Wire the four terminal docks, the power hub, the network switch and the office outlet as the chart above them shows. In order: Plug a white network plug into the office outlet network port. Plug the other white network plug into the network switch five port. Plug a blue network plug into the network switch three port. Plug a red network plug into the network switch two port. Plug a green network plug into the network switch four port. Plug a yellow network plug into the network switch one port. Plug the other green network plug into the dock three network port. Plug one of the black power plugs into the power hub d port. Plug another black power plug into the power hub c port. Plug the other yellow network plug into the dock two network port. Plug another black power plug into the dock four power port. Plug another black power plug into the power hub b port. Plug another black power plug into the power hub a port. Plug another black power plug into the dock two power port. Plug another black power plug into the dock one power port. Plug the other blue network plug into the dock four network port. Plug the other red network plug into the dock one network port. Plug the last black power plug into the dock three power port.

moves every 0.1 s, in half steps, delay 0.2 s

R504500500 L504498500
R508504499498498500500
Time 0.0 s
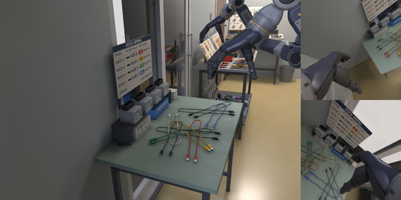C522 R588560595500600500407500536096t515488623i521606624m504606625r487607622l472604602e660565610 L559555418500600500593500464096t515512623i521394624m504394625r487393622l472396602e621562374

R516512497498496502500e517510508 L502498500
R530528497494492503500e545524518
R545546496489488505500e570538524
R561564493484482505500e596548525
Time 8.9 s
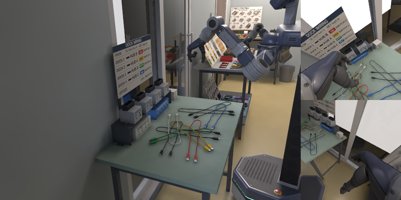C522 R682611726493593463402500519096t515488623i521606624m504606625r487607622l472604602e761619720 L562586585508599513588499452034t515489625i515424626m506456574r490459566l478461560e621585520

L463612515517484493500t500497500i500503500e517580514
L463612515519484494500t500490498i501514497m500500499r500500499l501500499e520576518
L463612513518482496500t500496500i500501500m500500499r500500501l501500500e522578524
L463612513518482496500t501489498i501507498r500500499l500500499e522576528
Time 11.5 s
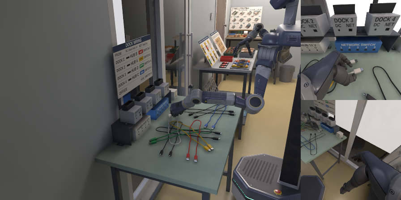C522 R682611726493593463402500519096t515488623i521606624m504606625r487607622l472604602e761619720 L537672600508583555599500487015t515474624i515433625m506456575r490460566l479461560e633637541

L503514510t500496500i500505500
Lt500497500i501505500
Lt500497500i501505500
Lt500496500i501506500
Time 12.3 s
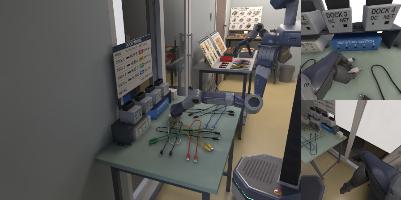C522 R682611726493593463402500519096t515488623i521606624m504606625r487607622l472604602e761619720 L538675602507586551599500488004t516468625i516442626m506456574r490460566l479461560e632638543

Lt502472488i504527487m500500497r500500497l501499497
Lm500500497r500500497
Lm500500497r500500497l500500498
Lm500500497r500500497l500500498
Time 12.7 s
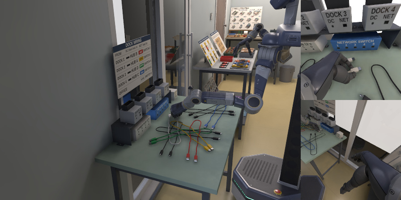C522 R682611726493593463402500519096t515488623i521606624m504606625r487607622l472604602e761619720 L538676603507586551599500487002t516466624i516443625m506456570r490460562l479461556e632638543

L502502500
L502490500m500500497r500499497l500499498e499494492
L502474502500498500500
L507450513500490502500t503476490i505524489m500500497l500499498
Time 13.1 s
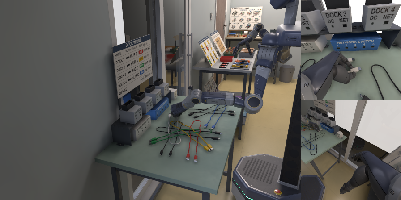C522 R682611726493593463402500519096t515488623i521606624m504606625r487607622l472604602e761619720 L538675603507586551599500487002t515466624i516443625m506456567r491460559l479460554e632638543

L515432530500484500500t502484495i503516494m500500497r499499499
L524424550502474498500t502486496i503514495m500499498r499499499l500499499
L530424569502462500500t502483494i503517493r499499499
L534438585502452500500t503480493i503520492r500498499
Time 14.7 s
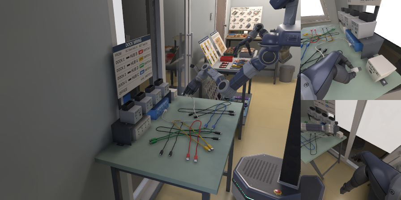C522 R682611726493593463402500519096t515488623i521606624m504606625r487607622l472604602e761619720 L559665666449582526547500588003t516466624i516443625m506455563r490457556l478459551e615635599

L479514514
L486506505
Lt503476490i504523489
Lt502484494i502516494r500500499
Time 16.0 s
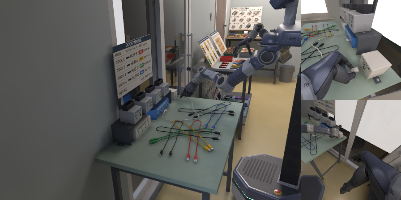C522 R682611726493593463402500519096t515488623i521606624m504606625r487607622l472604602e761619720 L554671671448582524542500591003t516466624i516442626m506455563r490457555l478459551e615631610

hold
hold
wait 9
L496498502494498501500
L491498505488496503500
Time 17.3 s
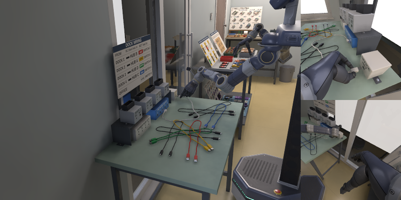C522 R682611726493593463402500519096t515488623i521606624m504606625r487607622l472604602e761619720 L554671671448582524542500591003t516466624i516441626m506455563r490457555l478459551e615631610

R500498498 L491496507490498503500
L491498505
L492498501t501488497i502514495
L494498501
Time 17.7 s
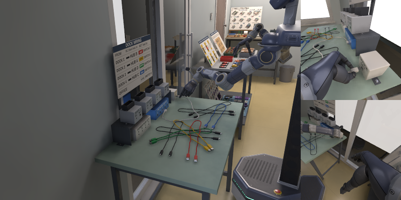C522 R682611726493593463402500519096t515488623i521606624m504606625r487607622l472604602e761619720 L553671672446582518541506591003t516466624i516441626m506455563r490457555l478459551e616628614

hold
hold
Lt503485495i503517494
Lt503482493i503519492
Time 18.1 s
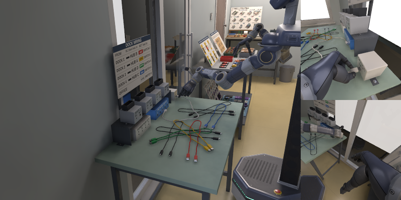C522 R682611726493593463402499519096t515488623i521606624m504606625r487607622l472604602e761619720 L551671673446582518541507591003t515466624i516442626m506455563r490457555l478459551e615627616

Lt504476490i505525488r500500501
L498500504500498502500t506466483i508535480
L495500508t506461479i509539475
L493498509500498500500i509540475
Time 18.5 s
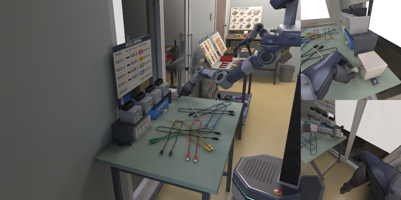C522 R682611726493593463402500519096t515488623i521606624m504606625r487607622l472604602e761619720 L551671673446582518541507591002t515466624i516442626m506455563r490457556l478459551e615627616

L491498509502498500500r500500499
hold
hold
hold
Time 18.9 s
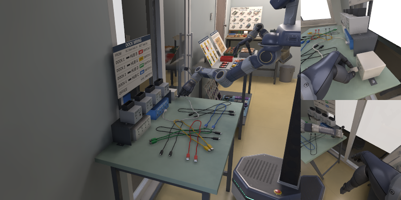C522 R682611726493593463402499519096t515488623i521606624m504606625r487607622l472604602e761619720 L550671674445582516538507592001t515464623i516441626m506455563r490457556l478459551e616624619

hold
hold
Lt507464481i510542474
L496500504500500500500
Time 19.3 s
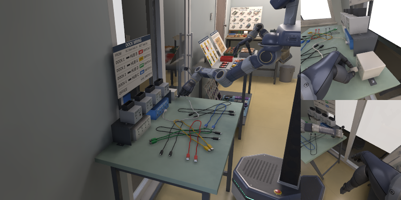C522 R682611726493593463402499519096t515488623i521606624m504606625r487607622l472604602e761619720 L550671674445582516538507592001t515463623i516440626m506455563r490457556l478459551e616624620

L493498505
L491498507
L489498509502500500500
L485498511502498502500
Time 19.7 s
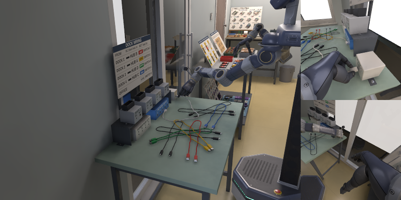C522 R682611726492593463402499519096t515488623i521606624m504606625r487607622l472604602e761619720 L550671675445582515537507593000t515463623i515440626m506455563r490457556l478459551e616624621

L481498512502498502500
L485500511
L487498509t507465480i510543474
hold
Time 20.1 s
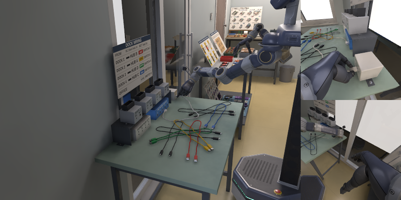C522 R682611726492593463402499519096t515488623i521606624m504606625r487607622l472604602e761619720 L549671676445582514535507593000t513461623i515438626m506455563r490457556l478459551e617621624

L489500507502502502500
hold
hold
Lt508468482i510545474
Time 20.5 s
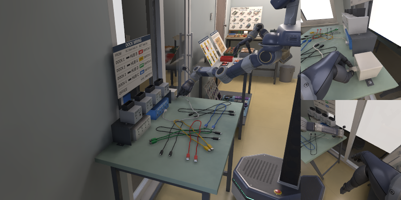C522 R682611726492593463402499519096t515488623i521606624m504606625r487607622l472604602e761619720 L549671676445582514534508594000t512459622i515437626m506455563r490457556l478459551e617620625

L492498503t508471484i509543477
L496498498t507473486i508541479
L501500494t507474487i508539480
L505500490t507475487i508538481
L505498490t505475488i507537482
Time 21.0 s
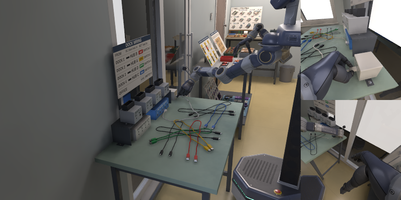C522 R682611726493593463402499519096t515488623i521606624m504606625r487607622l472604602e761619720 L549671676445582514535507594000t512460622i515437626m506455563r490457556l478459551e617621624

Lt504477489i506532485
Lt503483494i504523491m500500499l500499499
Lt501489497i502516495
Lt502485495i503519493
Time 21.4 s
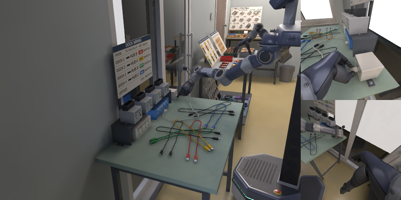C522 R682611726493593463402500519096t515488623i521606624m504606625r487607622l472604602e761619720 L549671675444582515536507593000t514463623i516440626m506455563r490457556l478459551e616623622

Lt502481493i503522492
L502500496t501490497i502511497
Lt500501500i501500500
L502500496t500502500i500498500
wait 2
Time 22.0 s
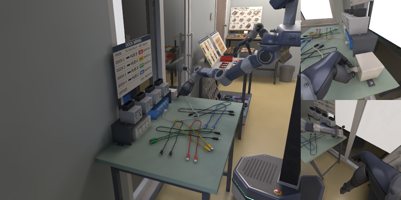C522 R682611726493593463402500519096t515488623i521606624m504606625r487607622l472604602e761619720 L549671675444582515536507593003t514464624i516439627m507455562r490457555l478458550e616623622

hold
L502492496
L511482493
L521472490
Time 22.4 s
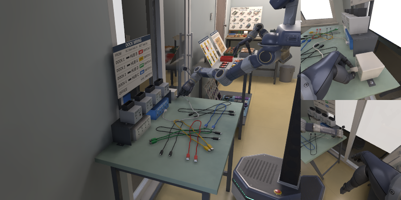C522 R682611726493593463402500519096t515488623i521606624m504606625r487607622l472604602e761619720 L549671675444582515536507593005t514466624i515437626m507455562r490457555l478458550e617623622

L532462485
L527456466i500501499m500500504r500501502l501502503e484516458
L511452441502502500500t501501500i500502499m500501504r500502506l501503504
L486462416502504498500t501501501m500501508r500501504l500502504
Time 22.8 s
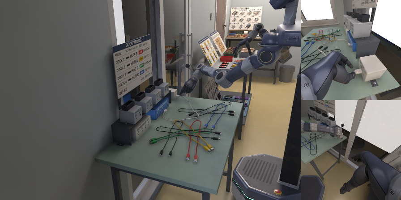C522 R682611726493593463402500519096t515488623i521606624m504606625r487607622l472604602e761619720 L554664673444582515536507593005t514466624i515437626m507455562r490457555l478458550e616625617

L455480402504504498500m500501504r500501506
L435494398504504498500m500502505r500501505l500501505e486518412
L431498397502504498500m500501504r500501505e490512415
L431500397502504498500r500500502l501500504e499512422
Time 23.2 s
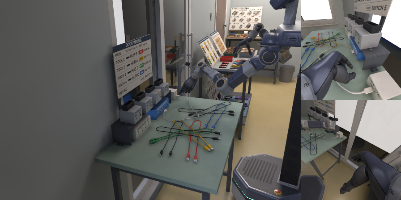C522 R682611726493593463402499519096t515488623i521606624m504606625r487607622l472604602e761619720 L549657654446582519538504592004t515467624i515439625m507457569r490459562l478460555e611631600

L433502398504504500500r500500501e505512426
L434508404504504500500m500499502e508508434
L440520412504504498500e509506447
L452534435e509506465
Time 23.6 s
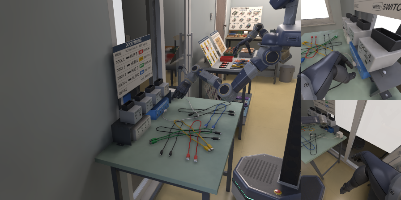C522 R682611726493593463402500519096t515488623i521606624m504606625r487607622l472604602e761619720 L533658632447582522541502591004t515467624i515439625m507458573r490460566l479461560e611634582

L467550469500502500500e507506489
L481552492e504504502
L490542501
L494534503
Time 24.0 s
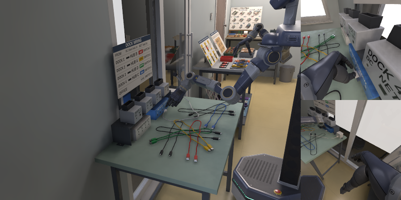C522 R682611726493593463402500519096t515488623i521606624m504606625r487607622l472604602e761619720 L524667621449582525544500590004t515467624i515439625m507457574r490460566l479461560e612636574

L496532502
L506526497
L521526488
L530520481
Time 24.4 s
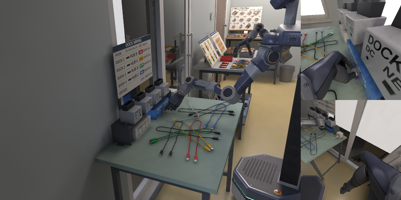C522 R683611726492593463402499519096t515488623i521606624m504606625r487607622l472604602e761619720 L523673622448582525544500590003t516466624i515439625m507457574r490460566l479461560e613636576

L534512479t496503500
L538500479
L540498480e528516478
L533482485500500500500e518508482
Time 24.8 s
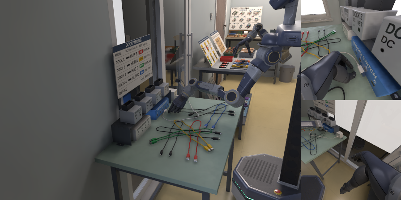C522 R682611726493593463402500519096t515488623i521606624m504606625r487607622l472604602e761619721 L529675619448582525544500590004t516467624i516440625m507457574r490460566l479461560e618640573

L521458490t498500500
L511450493t500499500
L505458494
L502474496
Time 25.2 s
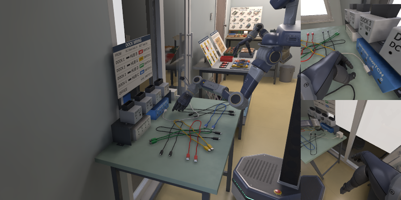C522 R682611726493593463402500519096t515488623i521606624m504606625r487607622l472604602e761619720 L535670616448582525544500590005t514468624i516439625m507457574r490460566l479461560e623643569

L502488498
hold
hold
hold
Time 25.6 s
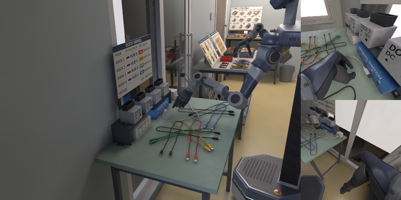C522 R682611726493593463402500519096t515488623i521606624m504606625r487607622l472604602e761619720 L535665616449582525544500590004t515467624i516439625m507457574r490460566l479461560e622642569

hold
L495490491500506500500t501503500i500497500
L488478483500516500500
L477468470502528500500t500503500e508494459
L466464455502542500500e511490443
L457474444500552500500e516488435
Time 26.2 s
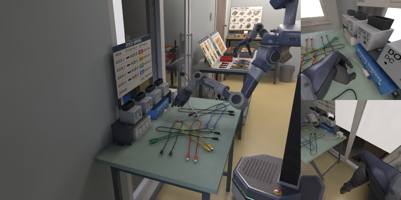C522 R682611726493593463402500519096t515488623i521606624m504606625r487607622l472604602e761619720 L533662614451582529551500586008t515469624i516437625m507457574r490460566l479461560e622642566

L451488439500558500500e514482435
L451506441500560500500e508474436
L453520446502554502500e497468445
L465542467502536502500
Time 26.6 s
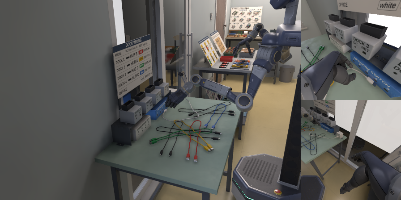C522 R682611726493593463402499519096t515488623i521606624m504606625r487607622l472604602e761619720 L524658603467582546581500559009t515470624i516437625m507457574r490460566l479461560e625639553

L479560492502520502500
L487560513
L492550519500502500500t500497500i500504500
L494536520t500496500
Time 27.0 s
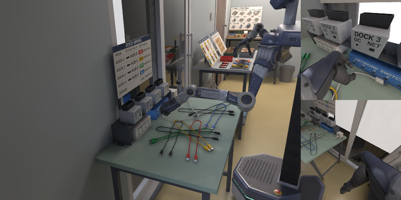C522 R682611726493593463402500519096t515488623i521606624m504606625r487607622l472604602e761619720 L517669598478582553592500538009t515470624i516437625m507457574r490460566l479461560e624635547

L495526516i500505500
L497514508t500497500i500505500
Lt500497500i501505500
Lt499497500i500505500
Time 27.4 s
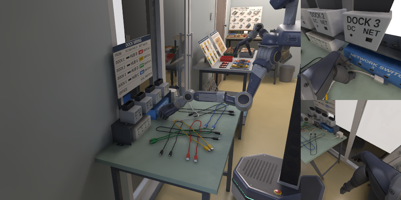C522 R682611726493593463402500519096t515488623i521606624m504606625r487607622l472604602e761619720 L515675602478582553593500538003t516466624i516441625m507457574r490460566l479461560e623636550

Lt499496500i501505500
Lt499496500i501505499
Lt499495500i501506499
Lt499495500
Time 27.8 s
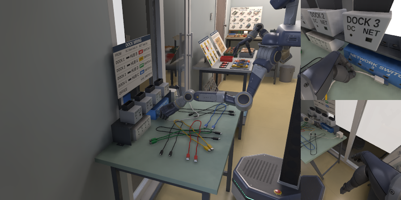C522 R682611726493593463402500519096t515488623i521606624m504606625r487607622l472604602e761619720 L515675602478582553593500538000t516464624i516447626m507457574r490460566l479461560e623636551

Lt498494499
Lt498493499i500503499
Lt498493499
Lt498493499
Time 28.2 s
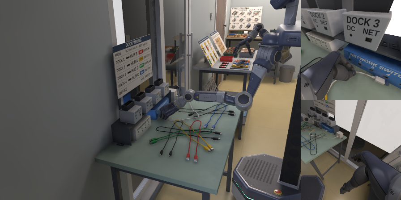C522 R682611726493593463402500519096t515488623i521606624m504606625r487607622l472604602e761619720 L515675602478582553593500538000t517461625i517450625m507457574r490460566l479461560e623636551

Lt498492499
L502504498t499490497i501506498
L512502497t500480491i503518492m500500497r500500498l500500498
L523496494t502468486i506529485r500500497e517506489
